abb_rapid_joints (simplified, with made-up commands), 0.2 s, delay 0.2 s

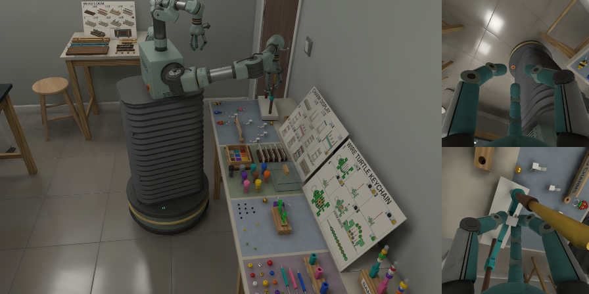R joints 103 24 -95 70 -134 136 22, 569 -208 971, -12 -20 -97, -88 47 1, 12, tips 0 -23 148, 9 5 147, -7 5 147. L joints 149 64 -125 128 157 -113 -127, 328 318 1036, 0 0 -100, 76 -65 0, 32, tips 0 24 146, 21 -12 147, -21 -12 147. Torso joints 277. Base. Camera -359 -1689 1867, 32 73 -61, 93 -38 3
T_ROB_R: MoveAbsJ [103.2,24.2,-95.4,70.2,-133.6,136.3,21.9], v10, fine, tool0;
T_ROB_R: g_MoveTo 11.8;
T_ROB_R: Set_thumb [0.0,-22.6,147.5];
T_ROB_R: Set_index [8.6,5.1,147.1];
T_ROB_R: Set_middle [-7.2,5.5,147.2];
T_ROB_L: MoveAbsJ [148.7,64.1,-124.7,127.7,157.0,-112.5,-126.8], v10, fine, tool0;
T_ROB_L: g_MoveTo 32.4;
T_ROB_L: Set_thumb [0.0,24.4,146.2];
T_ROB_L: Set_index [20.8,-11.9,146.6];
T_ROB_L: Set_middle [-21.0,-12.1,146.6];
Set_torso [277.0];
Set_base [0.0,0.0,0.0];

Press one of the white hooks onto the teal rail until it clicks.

T_ROB_R: MoveAbsJ [102.2,24.2,-94.4,69.2,-133.7,136.4,25.1], v20, fine, tool0;
T_ROB_R: g_MoveTo 0.0;
T_ROB_R: Set_thumb [0.0,-17.6,145.3];
T_ROB_R: Set_index [6.5,1.2,145.0];
T_ROB_R: Set_middle [-6.5,3.1,146.8];
T_ROB_L: Set_thumb [0.0,24.0,146.5];
T_ROB_L: Set_index [20.7,-11.8,146.7];
T_ROB_L: Set_middle [-20.9,-12.1,146.6];
